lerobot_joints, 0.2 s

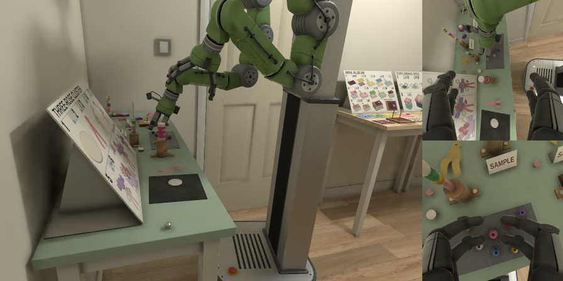R joints -26 -11 18 91 16 -93 149, 478 -60 39, 40 -3 -92, -8 -100 0, 25, tips 18 -21 131, 18 20 131, -18 21 131, -18 -20 130. L joints 13 -40 33 137 160 139 135, 336 124 253, 38 -44 -82, -93 -16 -34, 126, tips 18 74 147, 18 -74 147, -18 -74 147, -18 74 147. Torso joints 784. Base. Camera 336 1015 378, -8 -94 -33, -100 7 4
{"right_j1.pos": -26.0, "right_j2.pos": -11.2, "right_j3.pos": 18.3, "right_j4.pos": 90.9, "right_j5.pos": 15.5, "right_j6.pos": -92.7, "right_j7.pos": 148.9, "right_grip.pos": 20, "right_thumb_x.pos": 18.4, "right_thumb_y.pos": -21.0, "right_thumb_z.pos": 131.0, "right_index_x.pos": 18.4, "right_index_y.pos": 20.2, "right_index_z.pos": 130.6, "right_middle_x.pos": -18.4, "right_middle_y.pos": 20.7, "right_middle_z.pos": 130.5, "right_ring_x.pos": -18.4, "right_ring_y.pos": -20.3, "right_ring_z.pos": 130.4, "left_j1.pos": 12.8, "left_j2.pos": -40.2, "left_j3.pos": 33.1, "left_j4.pos": 136.8, "left_j5.pos": 159.7, "left_j6.pos": 138.8, "left_j7.pos": 135.1, "left_grip.pos": 100, "left_thumb_x.pos": 18.4, "left_thumb_y.pos": 74.0, "left_thumb_z.pos": 146.6, "left_index_x.pos": 18.4, "left_index_y.pos": -74.1, "left_index_z.pos": 146.5, "left_middle_x.pos": -18.4, "left_middle_y.pos": -74.1, "left_middle_z.pos": 146.5, "left_ring_x.pos": -18.4, "left_ring_y.pos": 74.1, "left_ring_z.pos": 146.5, "t1.pos": 784.0, "forward.pos": 0.0, "left.pos": 0.0, "turn_left.pos": 0.0}

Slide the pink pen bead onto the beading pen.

{"right_j1.pos": -25.9, "right_j2.pos": -10.8, "right_j3.pos": 17.5, "right_j4.pos": 89.8, "right_j5.pos": 14.7, "right_j6.pos": -90.8, "right_j7.pos": 148.3, "right_grip.pos": 20, "right_thumb_x.pos": 18.4, "right_thumb_y.pos": -20.9, "right_thumb_z.pos": 131.0, "right_index_x.pos": 18.4, "right_index_y.pos": 20.0, "right_index_z.pos": 130.9, "right_middle_x.pos": -18.4, "right_middle_y.pos": 20.8, "right_middle_z.pos": 130.4, "right_ring_x.pos": -18.4, "right_ring_y.pos": -20.4, "right_ring_z.pos": 130.3, "left_j1.pos": 12.8, "left_j2.pos": -40.2, "left_j3.pos": 33.1, "left_j4.pos": 136.8, "left_j5.pos": 159.6, "left_j6.pos": 138.8, "left_j7.pos": 135.1, "left_grip.pos": 100, "left_thumb_x.pos": 18.4, "left_thumb_y.pos": 74.0, "left_thumb_z.pos": 146.6, "left_index_x.pos": 18.4, "left_index_y.pos": -74.1, "left_index_z.pos": 146.5, "left_middle_x.pos": -18.4, "left_middle_y.pos": -74.1, "left_middle_z.pos": 146.5, "left_ring_x.pos": -18.4, "left_ring_y.pos": 74.1, "left_ring_z.pos": 146.5, "t1.pos": 784.0, "forward.pos": 0.0, "left.pos": 0.0, "turn_left.pos": 0.0}
